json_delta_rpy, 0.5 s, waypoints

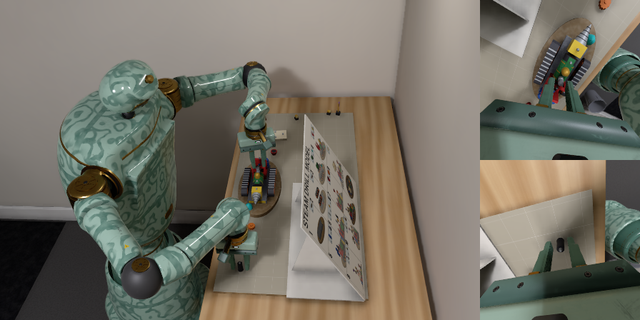R 467 -179 32, 0 -1 -100, -98 -17 0, 29. L 432 159 121, -1 0 -100, -89 -45 1, 22. Base. Camera 835 -980 1152, -29 71 -64, 95 30 -10

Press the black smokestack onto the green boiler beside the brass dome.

{"right": {"position": {"x": 0.1, "y": 0.4, "z": -4.3}, "grip": 0.00}, "left": {"position": {"x": -0.1, "y": 130.3, "z": -9.1}, "rotation": {"roll": 0.1, "pitch": -0.1, "yaw": 8.5}, "grip": 0.35}, "base": {"forward": -0.2, "left": 0.0, "turn_left": 0.0}}
